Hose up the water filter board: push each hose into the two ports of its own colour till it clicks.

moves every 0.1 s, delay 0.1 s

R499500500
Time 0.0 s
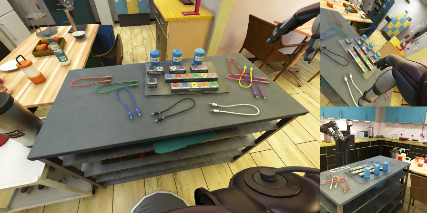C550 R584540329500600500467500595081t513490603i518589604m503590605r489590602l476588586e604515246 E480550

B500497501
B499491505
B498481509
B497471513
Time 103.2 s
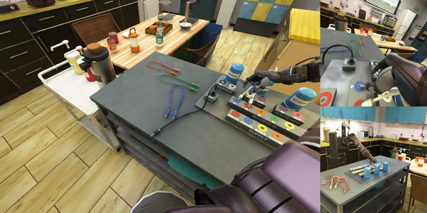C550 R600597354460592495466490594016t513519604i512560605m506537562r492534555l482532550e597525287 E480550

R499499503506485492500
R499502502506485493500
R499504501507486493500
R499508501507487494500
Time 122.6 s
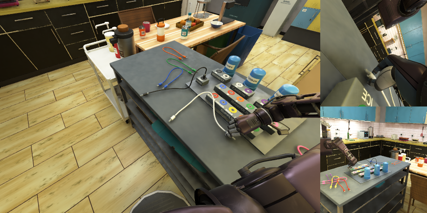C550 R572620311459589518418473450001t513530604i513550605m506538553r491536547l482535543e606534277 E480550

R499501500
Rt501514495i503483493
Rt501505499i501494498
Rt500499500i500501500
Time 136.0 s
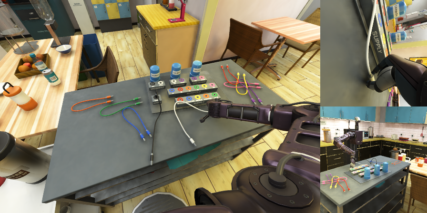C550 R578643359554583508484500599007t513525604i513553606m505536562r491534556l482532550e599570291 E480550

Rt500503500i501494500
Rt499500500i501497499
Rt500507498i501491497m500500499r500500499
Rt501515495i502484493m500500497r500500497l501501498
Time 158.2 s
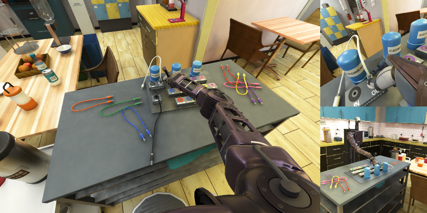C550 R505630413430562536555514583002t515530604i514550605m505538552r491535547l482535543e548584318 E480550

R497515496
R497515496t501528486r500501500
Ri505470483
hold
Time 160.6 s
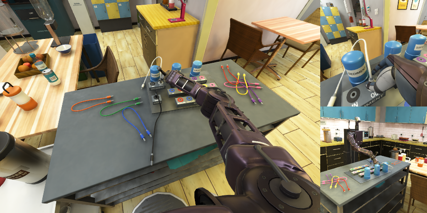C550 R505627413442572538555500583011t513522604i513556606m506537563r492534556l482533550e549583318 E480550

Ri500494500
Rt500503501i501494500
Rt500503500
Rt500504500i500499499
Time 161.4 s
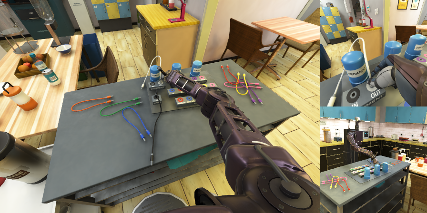C550 R505627413442572538555500583000t513531605i513550605m505537563r492534556l482533550e549583318 E480550

Rt501516493i503482494m500500497r500500497l500500498
Rt502522490i504477490
R499500499t502522490i504478490m500500497l501500498
R499503498m500500497r500500498l501501498
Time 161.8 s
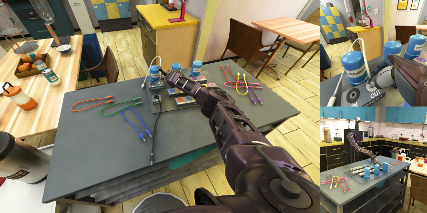C550 R505627413442572538556500583000t513532605i514547605m506537560r492534553l482533548e549583318 E480550

R498506497500500499500r500500498
R498508497m500500497r500500498l500500498
R498511498r500500498l500500498
R499514498m500500497r500500498
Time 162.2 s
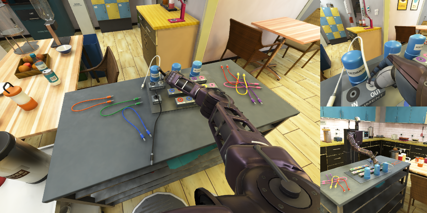C550 R505628413442571539556500583000t514532605i514547605m506537557r492534551l482533546e549584319 E480550

R499516497r500500498l500500498
hold
R498515499m500501498r500501498l500501499
hold
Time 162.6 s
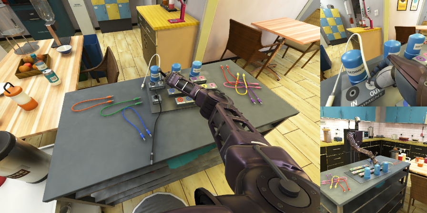C549 R505628413442571540556499583000t514532605i515547605m506537554r492534549l482534544e549585319 E480550

hold
R498507499499500499500
R499500498500500500500r500501499l500501499e508497500
R499500499t500515493i501485493m500499502r500500501l500500501
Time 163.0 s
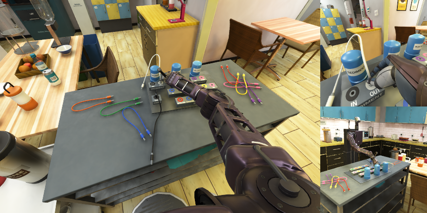C550 R505628413442571540556499583000t514532605i515547605m506538553r492535548l482535544e549584318 E480550

Rt500502498i500498498m500500505l501499503
R499501498t499492500i499508500m500498507r500499505l501498506
Rt499491500i499510500m500499507l500499503
R499500498t499490501i499510501
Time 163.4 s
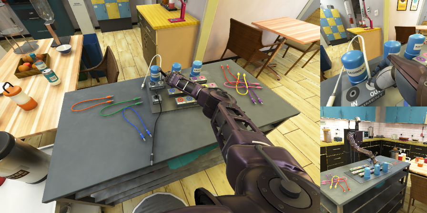C550 R505628412442571540556499583002t513529604i513551605m506536559r492534551l482533547e551583318 E480550

Rt500495500i500505500r500500502l500500501
Rt500499500i500501500
Ri500499500r500500502
R499497501499500499500m500500501l500500501
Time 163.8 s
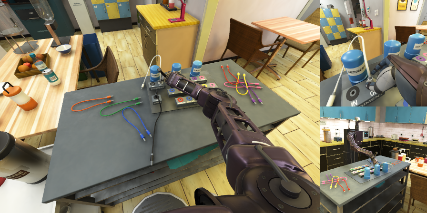C550 R505628412442571540556499583012t512522604i513557605m506536562r492534554l482533549e551583318 E480550

R499495502t500505500i500496500r500500502l500500502
R498495501499500499500i500496500l500500501
Ri500495500
Rt500504500i500496500
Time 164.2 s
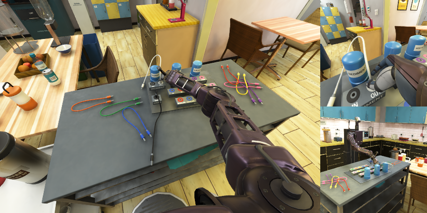C550 R505627413443572539556500583006t513526604i513553605m506536563r492534555l482533550e550582318 E480550

R500499499t500504500i500495500
Ri501495500
Rt500504500i501495500
Rt500504500i501495500
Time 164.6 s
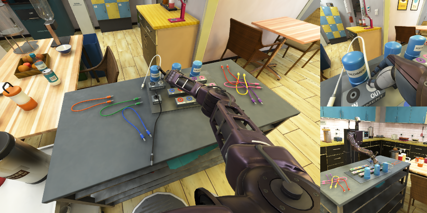C550 R505627413443572539556500583000t513530604i514548606m506536563r492534556l482533550e550582318 E480550

Rt500501500i500498500
Rt501510497i502489496m500500499r500500499
Rt502519493i503481492m500500497r500500497l500500498
Rt502524489i504476488l501500498
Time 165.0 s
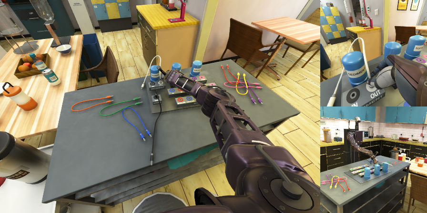C550 R505627413443572539556500583000t513531605i514547606m506536562r492534555l482533550e550582318 E480550

Rt502523490m500500497
R499502498m500500497r500500498l501501498
R499505498r500500498l500500498
R499508498m500500497r500500498
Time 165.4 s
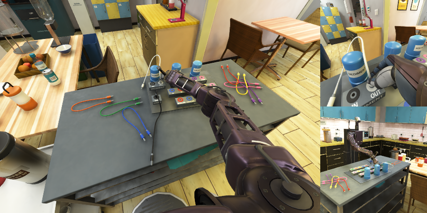C550 R505627413442572539556500583000t513532605i514547606m506536558r492534552l483534547e549582318 E480550

R499510498r500500498l500500498
R499513497m500500497r500500498
R499515497r500500498l500501498
R499518498m500500498r499500498
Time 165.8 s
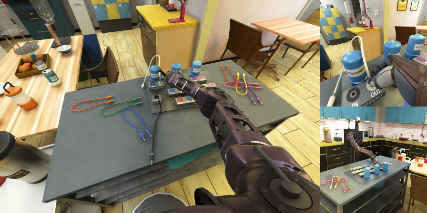C550 R505628413442571540556499583000t514532605i515547606m506536555r492534550l482534545e549583319 E480550

R498520498498500499500m500501498r499501498l500501498
R498519497
R497519497
R495518498
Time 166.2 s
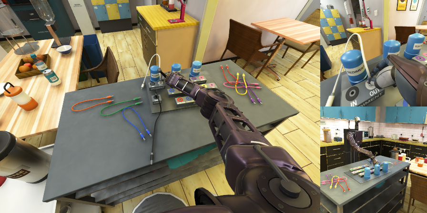C550 R505629413441571540556499583000t514532604i515547606m506537553r491535548l482535543e549584319 E480550

R495515499m500501500r500501499
R496515500
R497515501
R498515499r500501500
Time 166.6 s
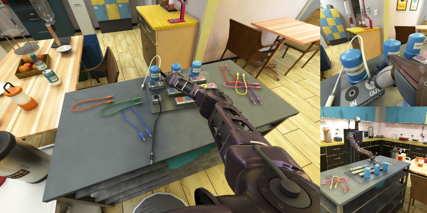C549 R505629414442571540556499583000t514532604i515547606m506538553r491536547l482535543e548584319 E480550

R499515497
R497515498
R496515498
hold
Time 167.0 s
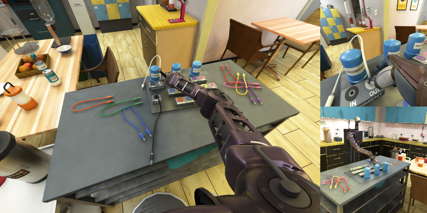C549 R505629413442571540556499583000t514532604i515547606m506538553r492536547l482535543e548584319 E480550

hold
hold
R498507498499500499500
R499500498500500500500
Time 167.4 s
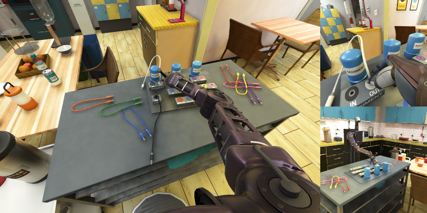C549 R505629413442571540556499583000t514532604i515547606m506538553r492536547l482535543e548584319 E480550

R499500499t501515493i502483492m500499502r500500501l500500501
Rt500501498i500498498m500498506r500498505l500499502
Rt500492500i499508500m500499505l501498506
Rt500490501i499510500m499500507r500498506l500499504
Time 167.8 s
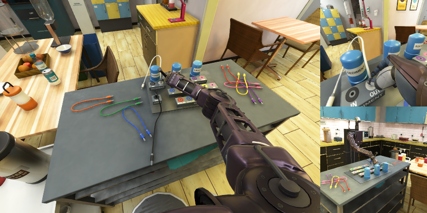C550 R505628412441570540556499583000t513531604i513548605m506537556r492535550l482534544e550584317 E480550

R499500498t500490501i499510500
Rt500495500i500505500m500499503r500500503l500500501
Rt500499500i500501500m500500501r500500502l501499502
Rm500500501
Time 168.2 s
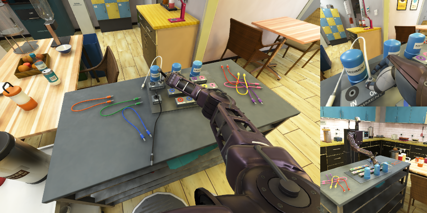C550 R505629412442571540556499583013t513522604i513557605m505536562r492534555l482533548e550584317 E480550

R499497500499500499500
R498496502t500506500i500495500
R497496501499500499500
Ri500495500
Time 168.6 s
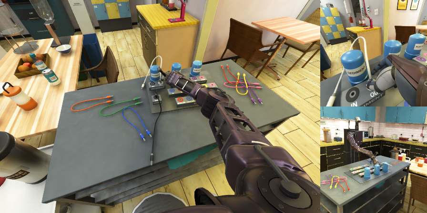C550 R505628413442572539556500583009t513524605i513555605m505537562r492534556l482532550e549583318 E480550

Rt500505500i500495500
Rt500504500i501495500
Rt500505500i501495500
Rt500505500i501494500
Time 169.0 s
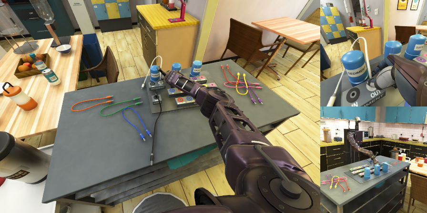C550 R505628413442572539556500583000t513530605i514549606m505537563r492534556l482532550e549583318 E480550

Rt499500500
Rt500508497i501491497m500500499r500500499
Rt501515495i502484494m500500497r500500497l500501498
Rt501521492i503481491l500500498
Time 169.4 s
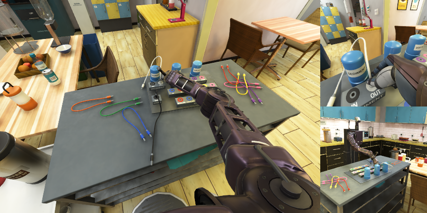C550 R505627413442572539556500583000t513531605i514547606m505537562r492534555l482532550e549583318 E480550

R500503498m500500497
R500506498t502521492i504479491m500500497r500500498l501500498
R500508497t502522491i504479490r500500498
R499510497t502523490i504476489m500500497r500500498l501501498
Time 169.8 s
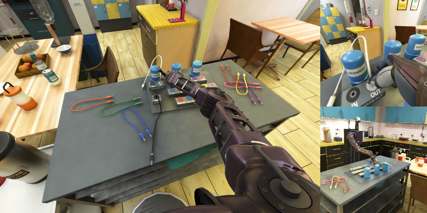C550 R505628413442571539556500583000t513533605i514547606m505537558r492534552l483533547e549584318 E480550

R499513497t502524489i504475488r500500498l500500498
R499515497i505475488m500500498r500500498l500500498
R499517497m500500498r500500498l500500498
R498519497
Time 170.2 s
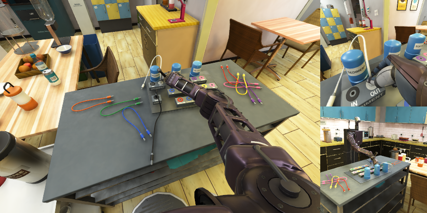C550 R505629413442571540556499583000t515533604i514548606m505537556r492533550l482533545e548584319 E480550

R498519496m500500498r500501498l500501499
R498518496
R497517498
R496517499
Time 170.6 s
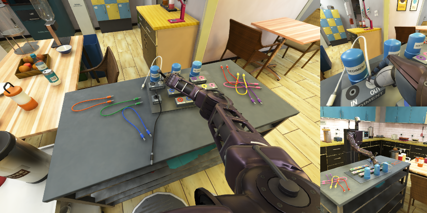C549 R505629413442570541556498583000t518535604i514550607m505537554r492534548l482534543e548585319 E480550

R498517500
R499517500
R500517499
R501517498
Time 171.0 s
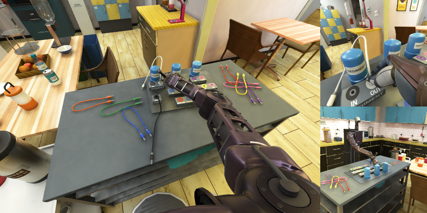C549 R505629414442570541556498583000t518535604i514550607m505537553r492534548l482534543e548585319 E480550

R499517498
R498517498
hold
hold
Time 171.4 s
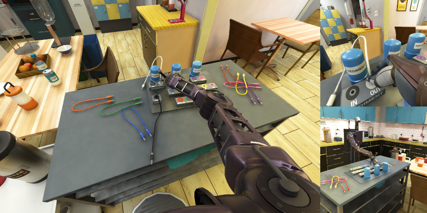C549 R505629413442570541556498583000t518535604i514550607m505537553r492534548l482534543e548585319 E480550

R498511498
R499506498
R499501499
R499496499e504493502
R499496498
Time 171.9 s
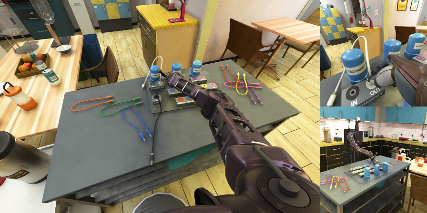C550 R505628412442571539556499583000t517535604i513550607m505537553r492534548l482534543e550584318 E480550

hold
hold
hold
Rt499519491i505474488m500501500r500501500l500501500
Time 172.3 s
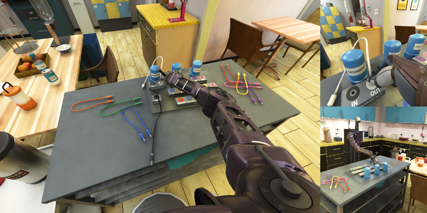C550 R505628412443572539556500583000t516535604i513550607m505537553r492534548l482534543e550583318 E480550

Rt498509496i503484494m500500502r500500501l500500501
Rt497494500i500500498m500500506r500499505l500499504
Rt497487500i500507498m500499508r500499504l500499506
Rt497486500i499508498l500499505
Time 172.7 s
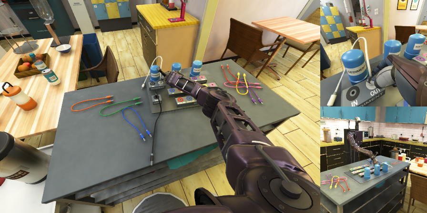C550 R505628412443572539556500583000t515533604i513551606m505537557r492534551l482534545e550583318 E480550

Ri499508499m500500504r500500502
Rt499496500i499504500
Ri500500501r500500502l500500501
R501498499t500499501i500501501
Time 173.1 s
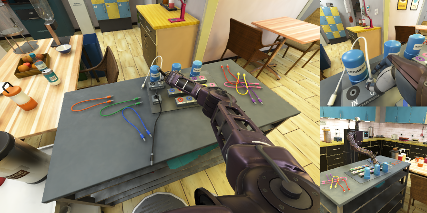C550 R505628412442572539556500583014t512521604i512559605m505537562r492534553l482533549e550583318 E480550

R504493496r500500502
R508485493t501499500
R512474491
R513464490
